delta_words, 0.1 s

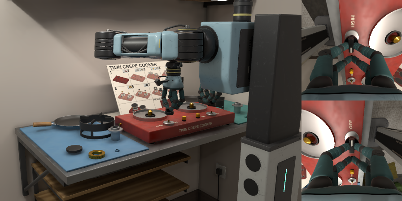R 267 333 1414, 0 100 0, 58 0 -82, 6, tips 19 -10 130, 19 12 130, -19 5 128, -19 -6 128. L 94 333 1291, 0 100 0, -58 0 82, 6, tips 19 9 130, 19 -13 130, -19 -5 128, -19 5 128. Base. Camera 464, 0 23 97, 100 -1 0

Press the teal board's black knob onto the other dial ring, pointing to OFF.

R down 15 close 6t500516492i500474485m500481488r500519489 L left 1 down 15 away 1 ccw 1 close 6t500485493i500525487m500518489r500482489 B500500500
